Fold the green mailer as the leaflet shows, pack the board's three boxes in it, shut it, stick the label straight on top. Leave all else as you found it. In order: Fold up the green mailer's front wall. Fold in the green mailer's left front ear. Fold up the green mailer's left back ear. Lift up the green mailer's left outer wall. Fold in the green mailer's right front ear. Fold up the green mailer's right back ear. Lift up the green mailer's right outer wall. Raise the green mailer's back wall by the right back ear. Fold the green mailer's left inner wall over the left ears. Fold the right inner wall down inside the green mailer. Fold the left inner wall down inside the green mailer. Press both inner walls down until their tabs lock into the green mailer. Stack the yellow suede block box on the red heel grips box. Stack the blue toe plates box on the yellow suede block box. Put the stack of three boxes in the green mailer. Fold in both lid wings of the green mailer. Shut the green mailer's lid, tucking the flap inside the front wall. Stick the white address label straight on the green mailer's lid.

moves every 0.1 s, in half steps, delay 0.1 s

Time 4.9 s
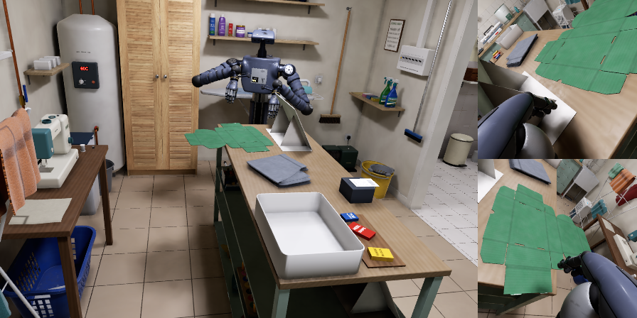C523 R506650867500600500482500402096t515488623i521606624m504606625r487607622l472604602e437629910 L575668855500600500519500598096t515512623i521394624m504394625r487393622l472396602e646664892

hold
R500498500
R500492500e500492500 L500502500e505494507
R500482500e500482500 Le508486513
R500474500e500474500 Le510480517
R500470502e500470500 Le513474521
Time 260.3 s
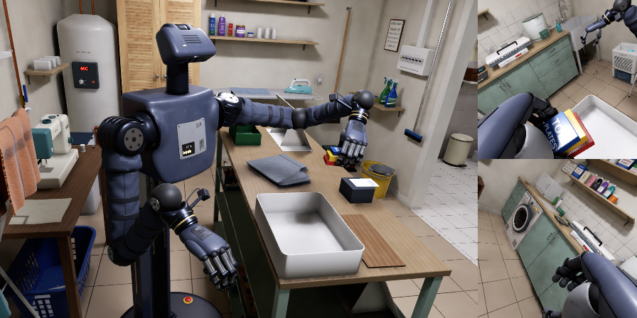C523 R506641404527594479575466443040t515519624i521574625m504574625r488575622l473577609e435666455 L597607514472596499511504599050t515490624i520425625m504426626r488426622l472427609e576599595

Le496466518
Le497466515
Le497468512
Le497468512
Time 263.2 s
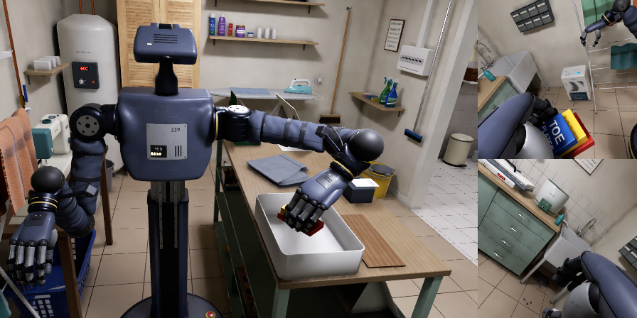C523 R408641400506594467518466408040t515519624i521574625m504574625r488575622l473577609e389666485 L548607421478596518575504566050t515490624i520425625m504426626r488426622l472427609e590588500

L502500502 B493500501
B488500501
B483500500
B478500500
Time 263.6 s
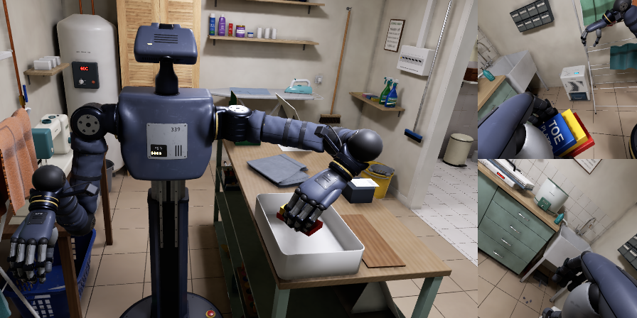C523 R408641402506594467517467407040t515519624i521574625m504574625r488575622l473577609e388666488 L548608423478596518575504566050t515490624i520425625m504426626r488426622l472427609e589588503

B473500500
B468500500
B463500500
B459500500
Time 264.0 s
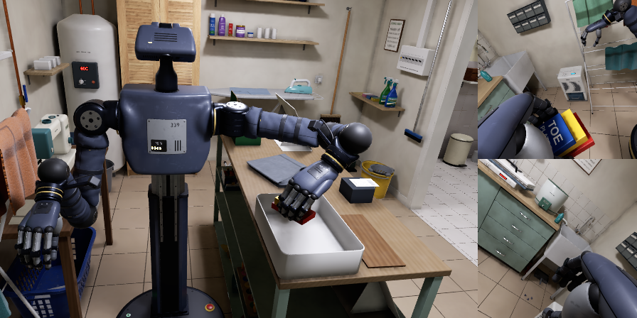C523 R405641413506594467517466407040t515519624i521574625m504574625r488575622l473577609e386666499 L546608434478596518575505566050t515490624i520425625m504426626r488426622l472427609e587588514

B454500500
Lt499486499i501506499m500505498r500501499 B450500500
B447500500
B444500500
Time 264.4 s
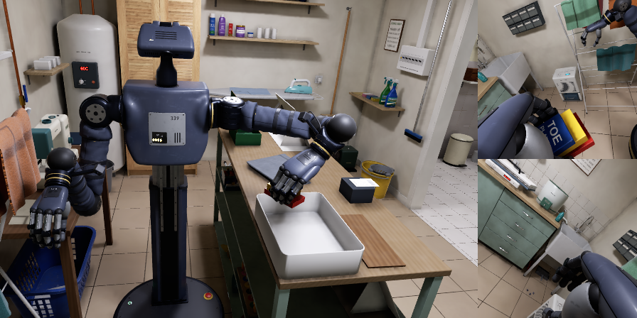C523 R402641433506594467517466407040t515519624i521574625m504574625r488575622l473577609e383666518 L542608454478596518575505566050t515490624i521425625m504426626r488426622l472427609e584588533

L500498502 B440500500
Lt501486499r500499500 B437500499
B434500499
B432500500
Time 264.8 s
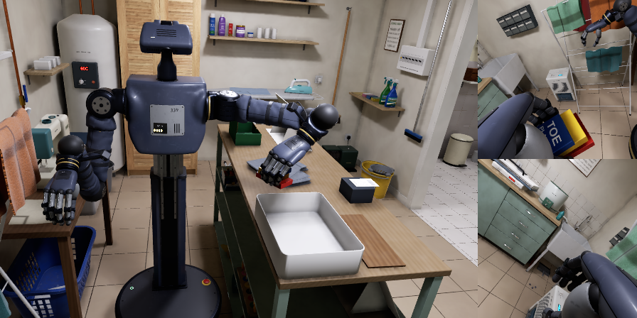C523 R397641458506594467517466407040t515519624i521574625m504574625r488575622l473577609e378666544 L538608479478596518575505566050t515490624i521425625m504426625r488426621l472427609e579588558

B430500500
B428500500
B426500500
L500498502 B426500500
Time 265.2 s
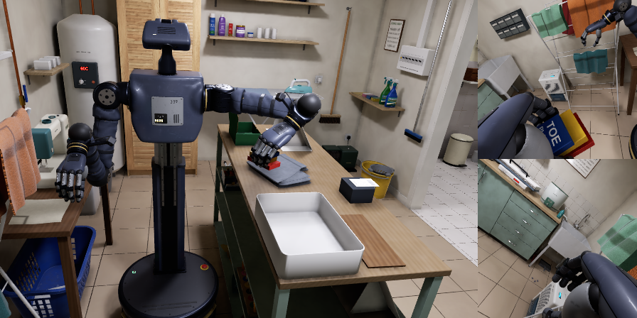C523 R391641488506594467517466407040t515519624i521574625m504574625r488575622l473577609e372666573 L532608509478596518575505566050t515490624i521425625m504426625r488425621l472427609e573588588

B425500500
B425500500
B425500499
B426500499
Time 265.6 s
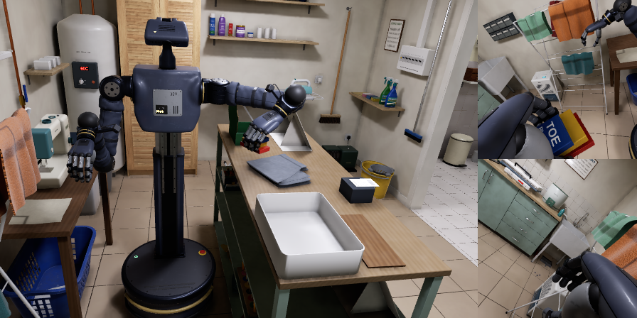C523 R385641520506594467517466407040t515519624i521574625m504574625r488575622l473577609e366666606 L526607541478596518575505566050t515490624i521425625m504426625r488425621l472427609e567588620

B427500500
B428500500
B429500500
B431500500
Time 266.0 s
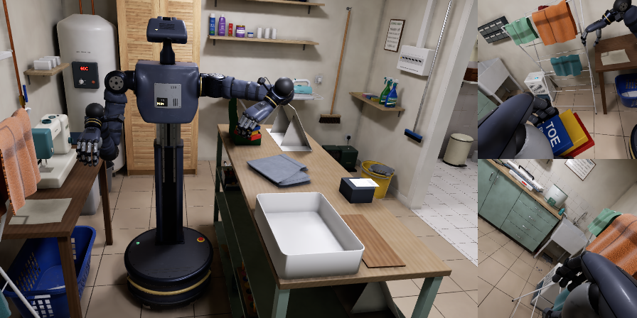C523 R379641552506594467517466407040t515519624i521574625m504574625r488575622l473577609e361666637 L520607572478596518575505566050t515490624i521425625m504426625r488425621l472427609e562588651

B434500500
B436500500
B439500499
B442500499
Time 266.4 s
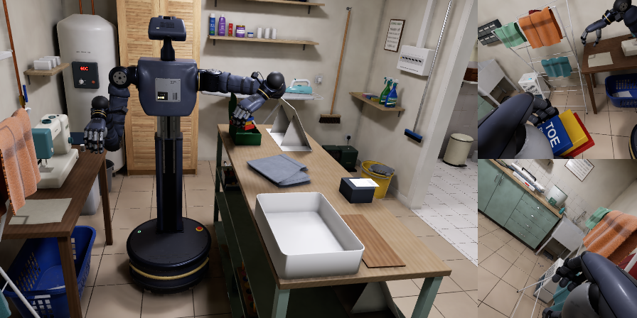C523 R374641580506594467517466407040t515519624i521574625m504574625r488575622l473577609e355666666 L515607601478596518575505566050t515490624i521425625m504426625r488425621l472427609e556588680

B446500500
B449500500
B453500500
B458500500
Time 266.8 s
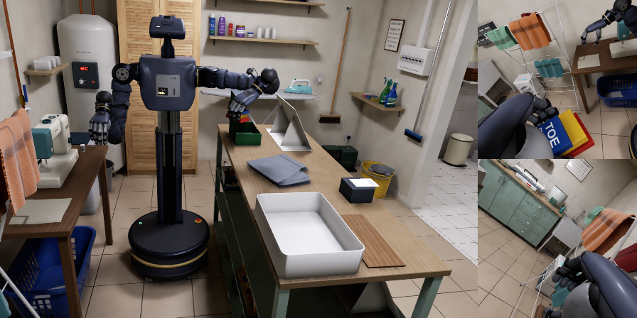C523 R369641604506594467517466407040t515519624i521574625m504574625r488575622l473577609e351666689 L510607625478596518575505566050t515490624i521425625m504426625r488425621l472427609e552588703

B462500500
B467500500
B471500500
B476500500
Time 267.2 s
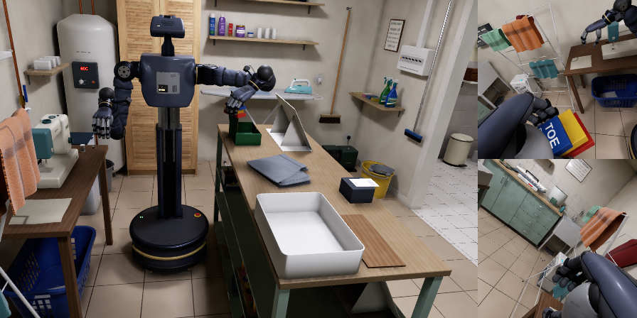C523 R366641621506594467517466407040t515519624i521574625m504574625r488575622l473577609e348666706 L507607641478596518575505566050t515490624i521425625m504426625r488425621l472427609e549588720

B481500500
B487500500
B492500500
Lt502486499m501504499r500501500l499501500
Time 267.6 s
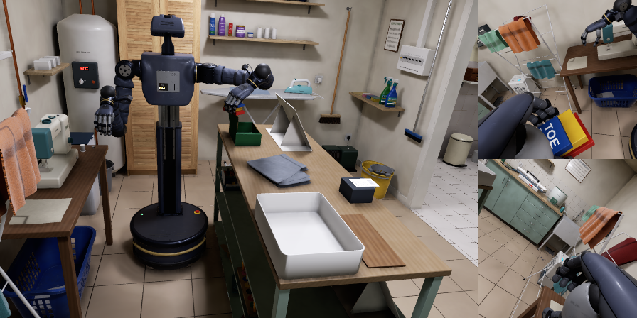C523 R365641629506594467517466407040t515519624i521574625m504574625r488575622l473577609e346666714 L506607650478596518575505566050t515490624i521425625m504426625r488425621l472427609e547588729

B500500503
B500500509
B500500517
B500500525
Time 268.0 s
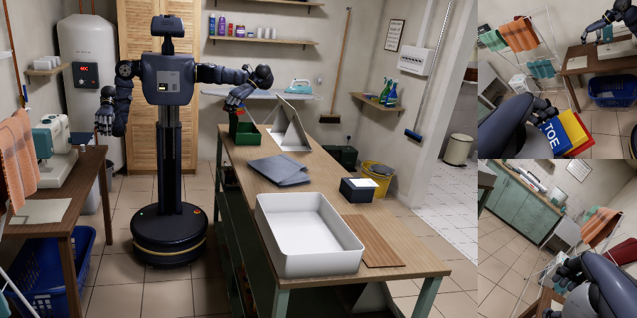C523 R366641629506594467518466408040t515519624i521574625m504574625r488575622l473577609e347666715 L507608651478596518574504567050t516490625i521425625m505425625r488426621l471428609e547588731

R502498502 L503498505r500501500l501501500 B500500532
R502500500 B500500538
R502500500 B500500543
B500500549
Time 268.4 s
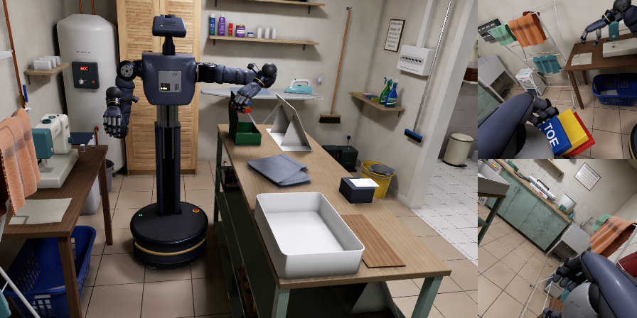C523 R378641626509594468526466410040t515519624i521574625m504574625r488575622l473577609e351666709 L516607661477596516568505573050t516490625i521425625m505425625r488426621l472428609e550588744

B500500554
Lt499486499 B500500560
R502500501 L501498503 B500500564
B500500569
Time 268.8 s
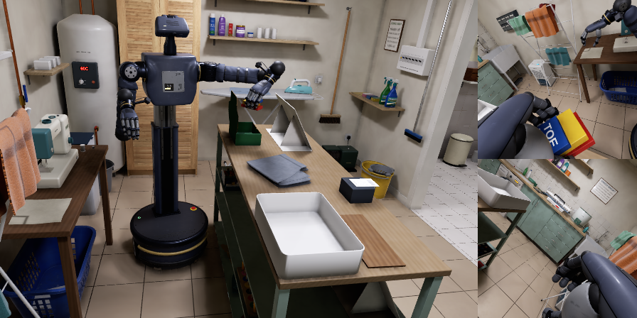C523 R400641623514594470540466415040t515519624i521574625m504574625r488575622l473577609e360666700 L531608679474596512555505583050t516490625i521425625m505425625r488426621l472428609e550588766

B500500573
B500500576
B500500579
B500500581
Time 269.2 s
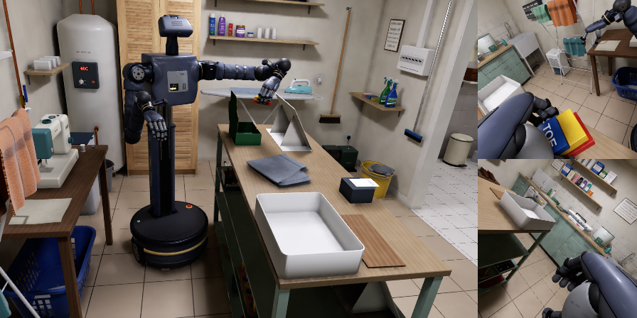C523 R431641624521594473558466426040t515519624i521574625m504574625r488575622l473577609e374666691 L546607708472596506536505593050t516490625i521425625m505425625r488426621l472428609e546588797

B500500583
B500500584
L499498501 B500500585
B500500585
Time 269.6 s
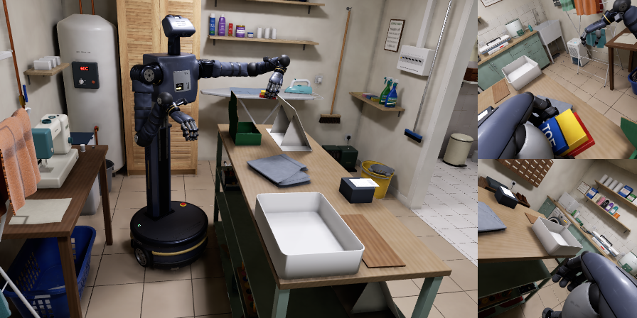C523 R464641633526594479574466442040t515519624i521574625m504574625r488575622l473577609e392666685 L554607743472596499512505599050t516490625i521425625m505425625r488426621l472428609e532588829

B500500585
B500500584
B500500582
B500500579
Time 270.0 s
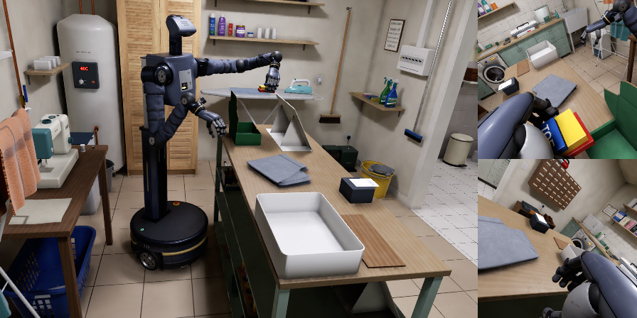C523 R494641651531594487587466463040t515519624i521574625m504574625r488575622l473577609e412666683 L554607780473596492486505599050t516490625i521425625m505425625r488426621l472428609e511588858

B500500576
B500500573
B500500569
B500500564
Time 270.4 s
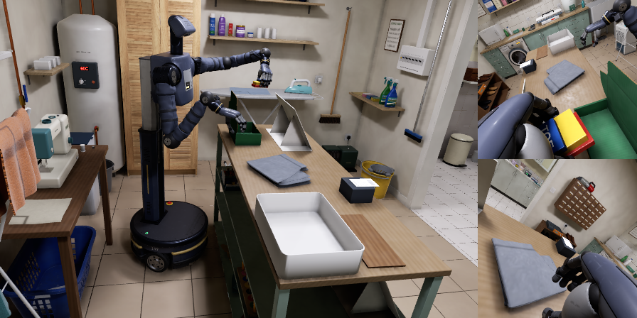C523 R517641674533594494593466484040t515519624i521574625m504574625r488575622l473577609e430666685 L545607813476596486464505593050t516490625i521425625m505425625r488426621l472428609e485588879

L500500498 B500500559
B500500555
Lt499487499i499506499l502501500 B500500549
L500498498 B500500543
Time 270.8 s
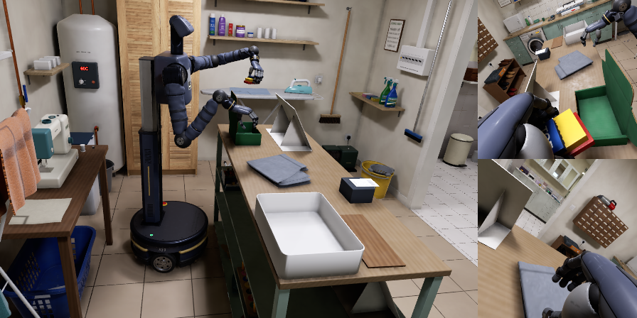C523 R531641695534594500594466501040t515519624i521574625m504574625r488575622l473577609e443666690 L533608837479596481447505585050t516490625i521425625m505425625r488426621l472428609e462588891

B500500536
R498500498 Lr500501500l500499500 B500500530
L500498498 B500500524
B500500517
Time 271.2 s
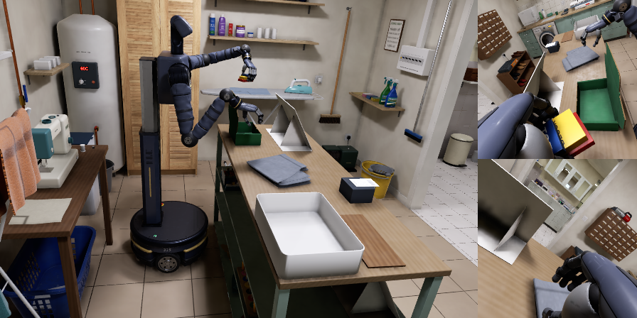C523 R537641709533594504593466512040t515519624i521574625m504574625r488575622l473577609e451666695 L524608851481596479438505578050t515490625i521425625m505425625r488426621l474428609e447588896

R501500496 L501498496 B500500510
hold
hold
hold
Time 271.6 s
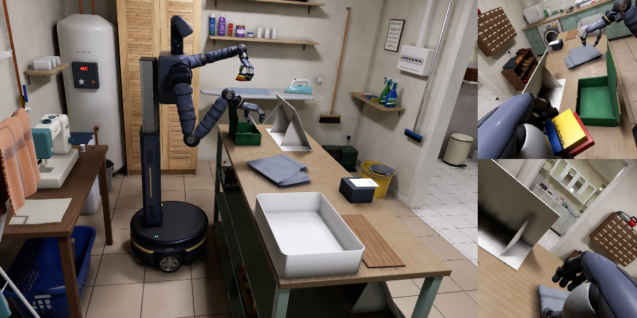C523 R539641713533594505593466515040t515519624i521574625m504574625r488575622l473577609e453666696 L521607854482596478435505576050t515490624i521425625m505425625r488426621l473427609e443588897

hold
hold
R495496503499498504500t500505500i500495500m500495500r500495500l500494500e510496487 L499510494500504500500
R493492505497496508500e520492475 L500522486500508500500
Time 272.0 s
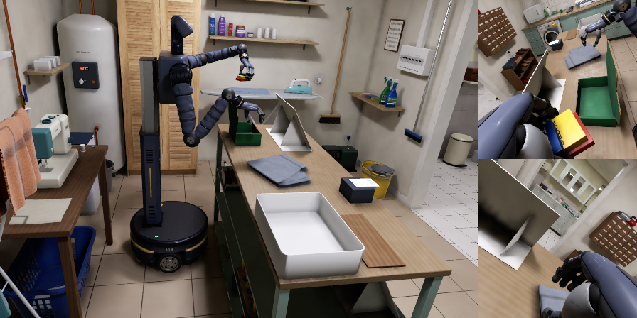C523 R539641713533594505593467515040t515520624i521574625m504574625r488575622l473577609e453666696 L521608854482596479436505576050t515490624i521425625m505425625r488426621l473427609e443588897

R489488508496492512500i500495500m500495500r500495500l500495500e532484465 L500536476500512498500
R486486512495490515500t500503500i500496500m500496500r500496500l500497500e545482471 L501548468500516498500
R481482517494486521500t500503500i500498500m500499500 L501560460500520498500
R478476523494484523500t501512497i500494498m500497499 L499570455500524498500
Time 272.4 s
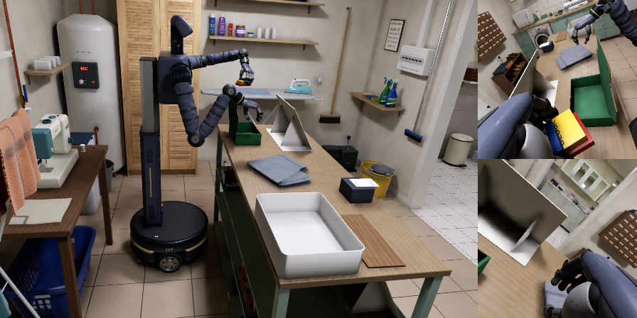C523 R536639715523597504595476522028t515525624i521568625m504568625r488568622l473570609e460663690 L521616848480596481444505583050t515490624i521425625m505425625r488426621l473427609e444590897

R477474527492482525500t500501500i500499500m500499500e575462478 L500574453501526496500
R475474526492482527500t501507498i500495499m500497499e575432415 L500576451501526496500
R471476528491484529500t500495501i500503501m500501500e573406378 L500574449501526496500
R465480529493488529500e566396393 L499572445500526498500
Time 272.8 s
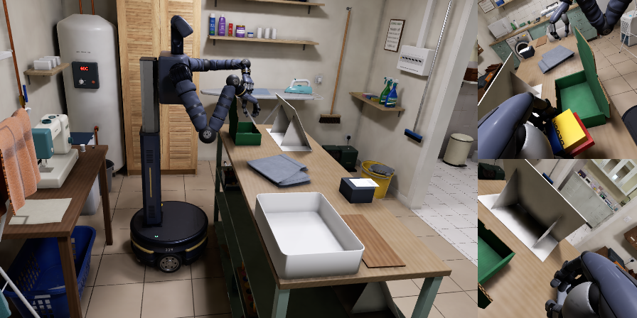C523 R530633721504600499593496536018t516532623i521563625m504565625r488567622l473570609e475654682 L521633838479597485461506592050t515490624i521425625m505425625r488426621l473427609e449596894

R462490536494492525500i500503501m500501501e555412434 L502568441500522498500
R462498548494498521500e548430467 L504564438498518498500
R463504551497504516500e538448488 L505556432498514498500
R466508547498506510500e533460499 L506546424500510498500
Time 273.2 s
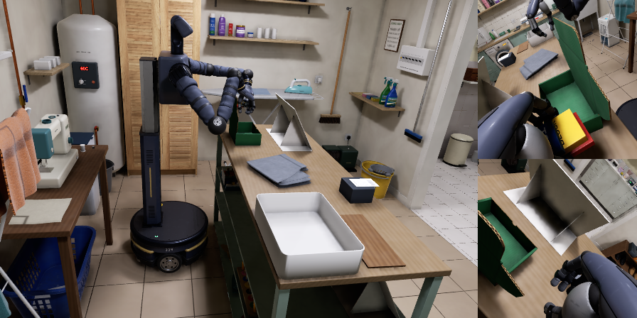C523 R521631729487599493591515539025t515527624i521567626m504567625r488567622l473570609e488635666 L521648825478597488476507597050t515490624i521425625m505425625r488426621l473427609e457603889

R471508538499506508500e528470505 L508536416500506500500
R477506529499504506500e523476506 L510528413
R484504522499504504500e517482505 L512526415
R489504516e512488504 L510528416500500502500t501487499m499504499l499500500
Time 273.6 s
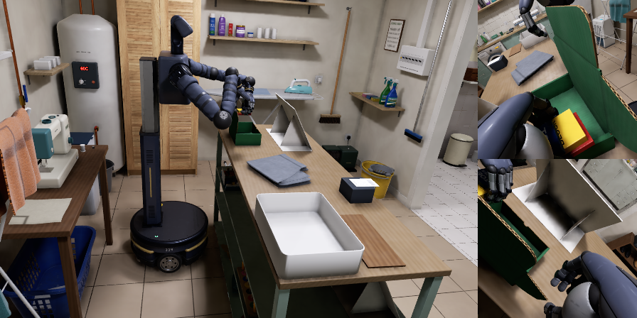C523 R515633737482598492592520535025t515527624i521567626m504567625r488567622l473570609e494628667 L523656807478597489480507598050t515490624i521425625m505425625r488426621l473427609e466608882

L506536426
R498500502502500502500 L504548438500500502500
L499560459499498504500
L495568479499498506500e504530478
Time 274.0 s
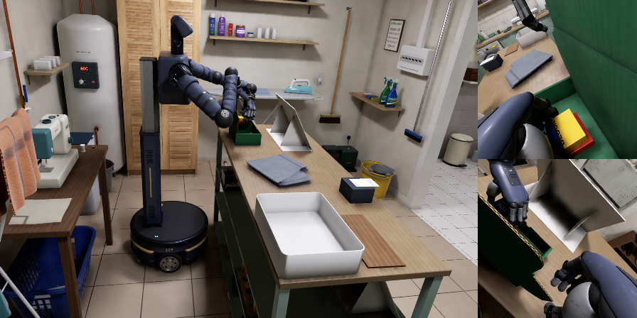C523 R514633738480598493592521534025t515527624i521567626m504567625r488567622l473570609e496626667 L525665792476596489480506598050t515490625i520424625m504425625r488426621l472427609e474614873

L491570494497500506500e499530484
L492566499497500504500e496530485
L492558501499500504500e496526487
L496544499499500504500
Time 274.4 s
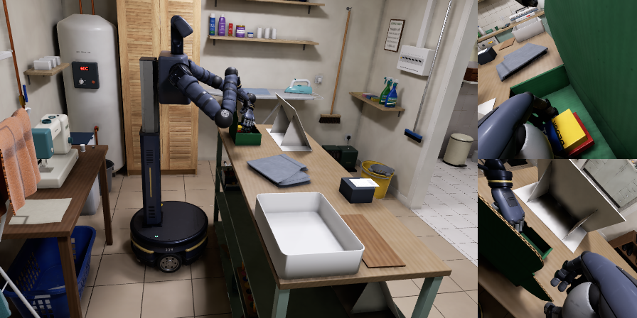C523 R514633739480598493592521534025t515527624i521567626m504567625r488567622l473570609e496626667 L523680791471595488480507598050t515490625i520424625m504425625r488426621l472427609e474620868

L498532500499500504500
L500524500
L500512500
hold
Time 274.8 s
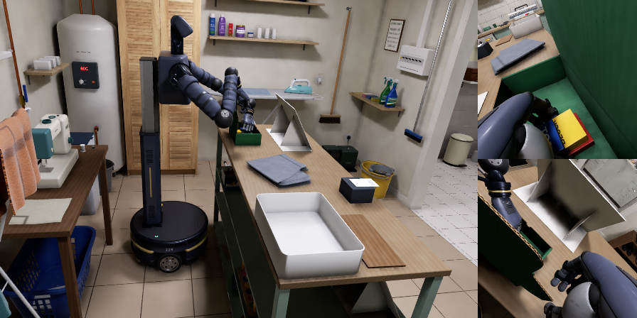C523 R514633739480598493592521534025t515527624i521567626m504567625r488567622l473570609e496626667 L523687790469594487479506598050t516490625i520424625m503425625r488426621l472427609e474624866

hold
hold
L500502500t499490500i500505500m500503500
Lt500497500i500502500m500501500
Lt500501500i500499500m500499500r500499500l500499500
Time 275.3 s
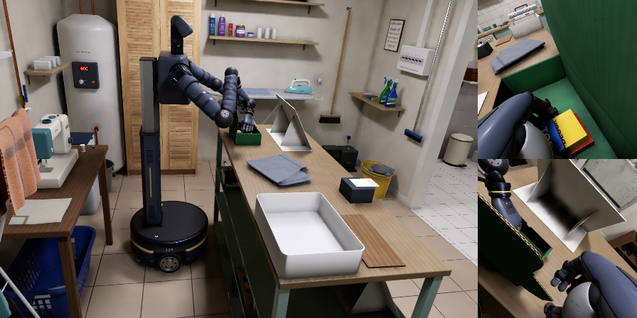C523 R514633739480598493592521534025t515527624i521567626m504567625r488567622l473570609e496626667 L523687790469594487479506598050t516490625i520424625m503425625r488426621l472427609e474625866

Lt500502500i500498500m500498500r500497500l500497500
Lt500503500i500497500m500497500r500496500l500496500
Lt500504500i500496500m500496500r500494500l500495500
Lt500510500i500487500m500485500r500485501l500486500
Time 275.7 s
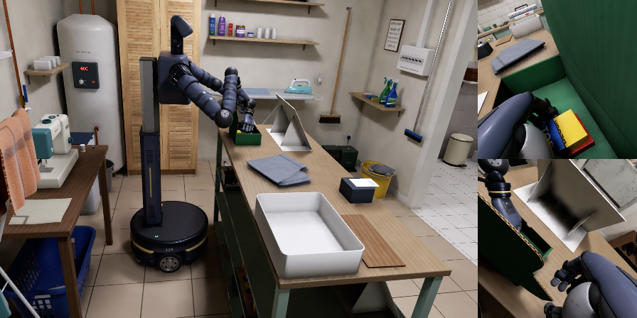C523 R514633739480598493592521534025t515527624i521567626m504567625r488567622l473570609e496626667 L523687791470594487479507598055t516492625i520422626m503423626r488425621l472424609e473625866

Lt499510500i500487500r500485500l501486499
Lt499509499r499484499
Lt499501499m501497499r499488499l500495498
Lr500498500
